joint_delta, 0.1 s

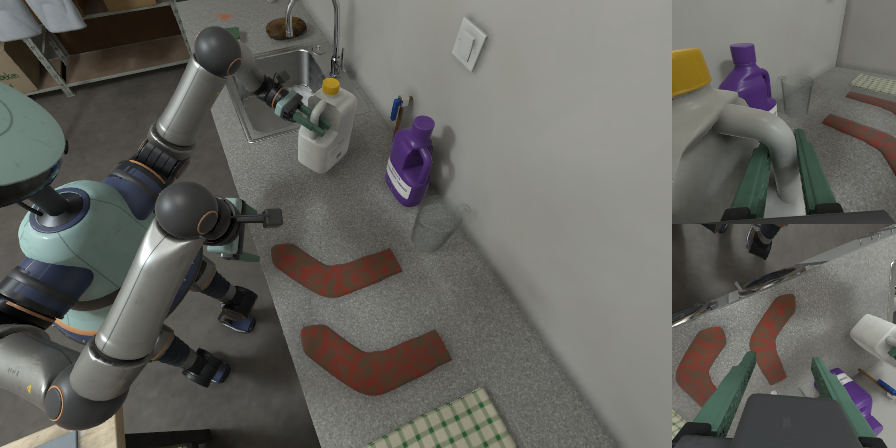R joints 110 -1 -58 69 -76 104 61, 389 98 343, -1 37 -93, -32 88 35, 64. L joints 149 24 101 118 98 94 -141, 338 533 225, 94 -10 -31, -9 -99 6, 24. Torso joints 363. Camera 629 -122 881, -18 49 -85, 93 38 2

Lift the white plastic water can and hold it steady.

R574428443346542545484500 L503473494519420550459476
